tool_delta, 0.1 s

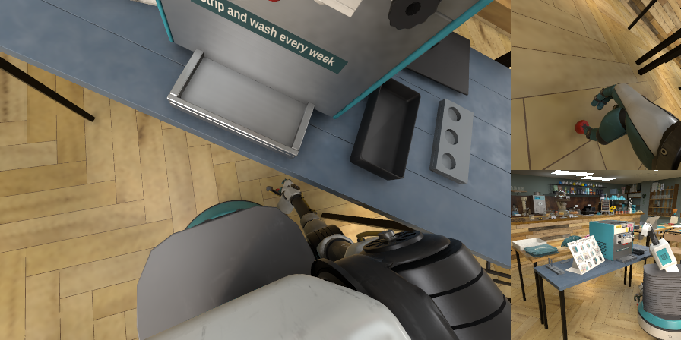R 318 962 80, -1 100 -2, 57 2 82, 44, tips 15 18 124, 24 76 125, 6 76 125, -10 40 66, -22 39 59. Base. Head -20 52. Camera 1010, 16 97 18, 99 -16 0

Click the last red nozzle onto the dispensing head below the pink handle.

R500487504504501500499t499500500i500500500m500500500r500500500l500500500 B500500500
